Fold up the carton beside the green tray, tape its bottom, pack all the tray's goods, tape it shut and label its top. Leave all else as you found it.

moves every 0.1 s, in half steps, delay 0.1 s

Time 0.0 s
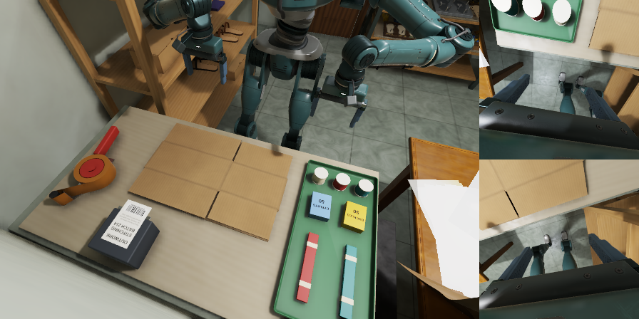C554 R472620412500600500408500540110e429593467 L569635380499600500409499541110e640590404

hold
B501503500
B502509499
B504517498
B506525498
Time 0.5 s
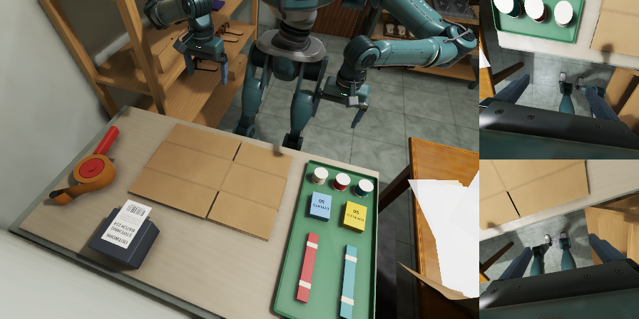C554 R475620410500600500408500540110e432593465 L571635378500600500409500542110e643590401

B507529498
B507529497
B506526497
B504520498
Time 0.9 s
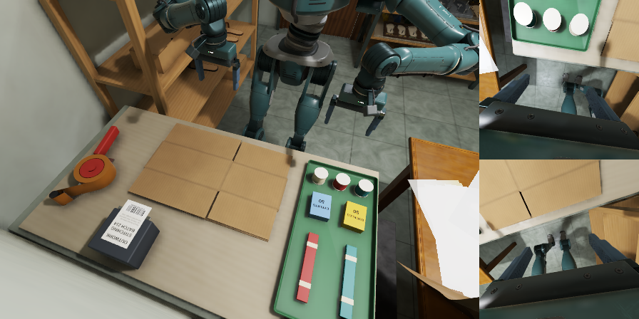C554 R484620403500600500409500541110e441593458 L580635370499600500409499542110e652590393

B502512499
B501505496
B503505485
B507509468
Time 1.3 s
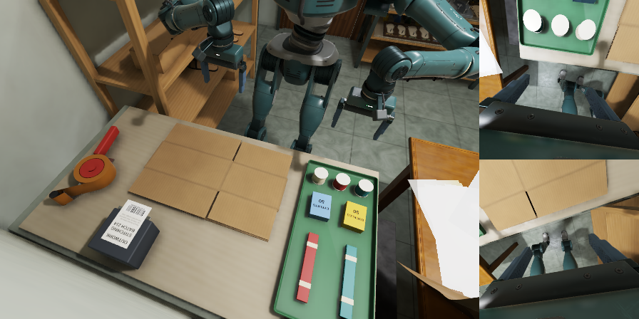C554 R486620402500600500410500543110e444593458 L581635367499600500410500544110e653590389

B511516452
B514520440
B516522434
B516522434
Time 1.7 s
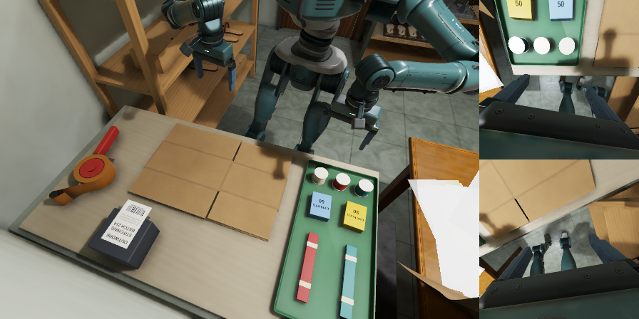C554 R478620407500600500418500557110e446593470 L566635357499600500418499558110e641590367

B514520441
B510516453
B506510469
B503504487
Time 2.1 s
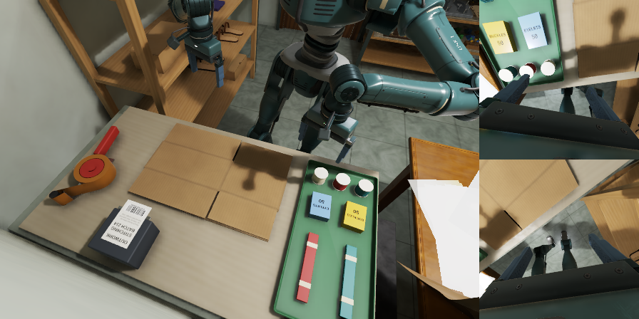C554 R472620413500600500427500568110e449593479 L552635350500600500428500569110e627590349

hold
hold
hold
hold
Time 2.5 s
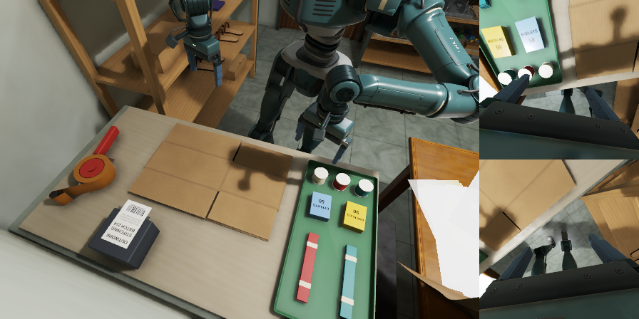C554 R472620413500600500427500568110e449593479 L552635350500600500428500569110e627590349

hold
R500496500 L500496500
R500486500e500486500 L500486500e500486500
R500476500e500474500 L500476500e500474500
R500476500e501476502 L500476500e500474500
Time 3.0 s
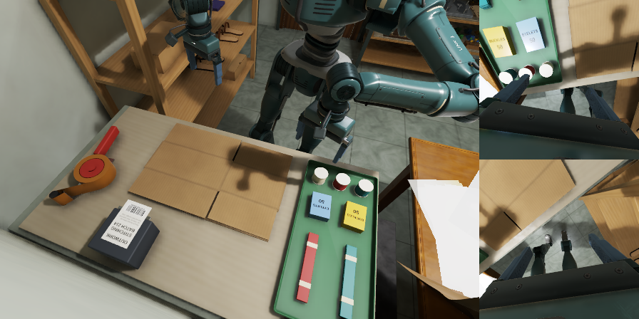C554 R472617413500600500427500568110e449590479 L552632350500600500428499569110e627587349

Re500488500
hold
hold
hold
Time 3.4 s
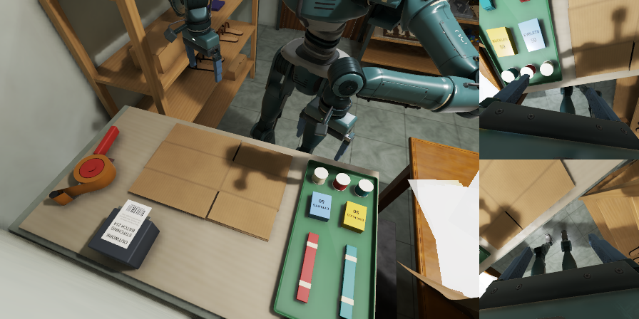C554 R472616413500600500427500568110e449589479 L552631350500600500428500569110e627586349

hold
R552504462483502466460e499498503 L497488528534484519484
R600506426468506432460e503510505 L493476555568470535500
R613498420463514414460 L487466561585458536500
R602488429467520409500 L478462555587454527500
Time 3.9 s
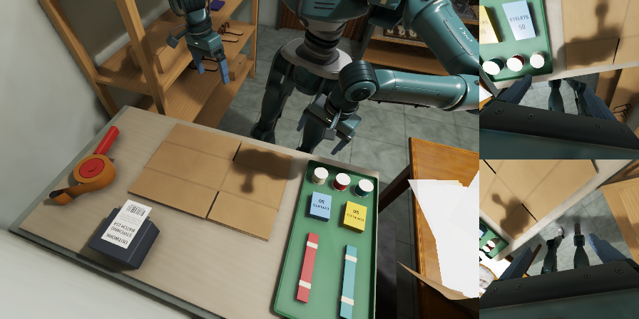C554 R485616404530594486434531568110e450592480 L551627358483594529422469554094e636584352

R582480442472526406500 L468460547587450517500
R565474453479528404460 L466460539588448510500
R548470460487532403460 L462458529588448503500
R532466465495534403460 L460458519588450496500
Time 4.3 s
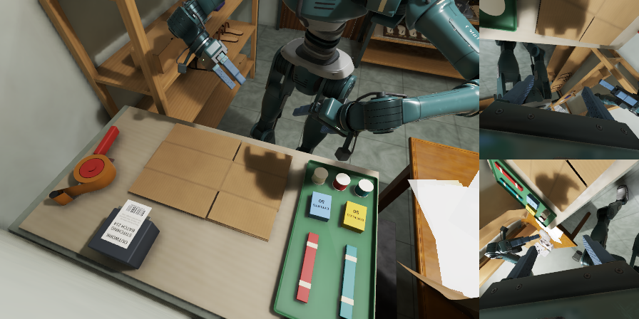C554 R501612392577551461485573567080e460609485 L545619367455558568417444493094e641586356

R515466471501534406460 L457462511588450488500
R500468474507536407464 L456466505587450484500
R488472477511536407500 L453470497586452478500
R478478481515536409500 L451476491585452473500
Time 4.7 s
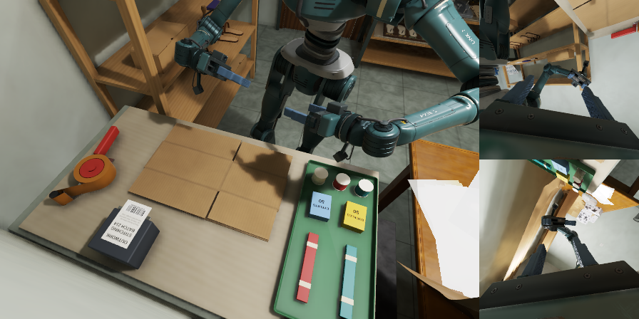C554 R503605386580496440550558564044e474624492 L535611369432517571427476436094e642591359

R468484483521536410500 L450484485583452470500
R461488487524536413500 L451492479581454467500e509500506
R454496492529536412500 L451498477581454464500
R447504496532536413500 L452504474579452461500
